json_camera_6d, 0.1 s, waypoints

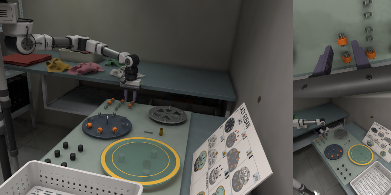R -94 11 1367, -7 93 37, -97 -14 19, 37. Base. Camera 579, 7 -93 -36
{"arm": {"position": [-0.094, 0.011, 1.367], "rotation": [-0.229, 0.343, -0.911, -0.971, -0.144, 0.190], "gripper": 0.037}, "base": [0.000, 0.000, 0.000]}

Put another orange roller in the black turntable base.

{"arm": {"position": [-0.096, 0.039, 1.378], "rotation": [-0.239, 0.340, -0.910, -0.969, -0.144, 0.201], "gripper": 0.037}, "base": [0.000, 0.000, 0.000]}
